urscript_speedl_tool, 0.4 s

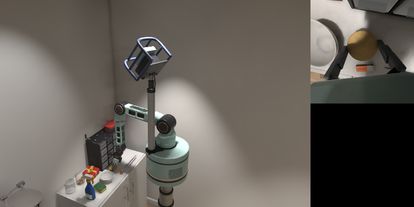R -385 1262 1614, -36 93 2, 7 1 100, 73. Camera 2107, 0 36 93, 100 0 0

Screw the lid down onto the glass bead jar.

speedl(in_tool([0.071, -0.061, -0.172, 0.04, 0.00, -0.12]), a=5)
rq_move(52)
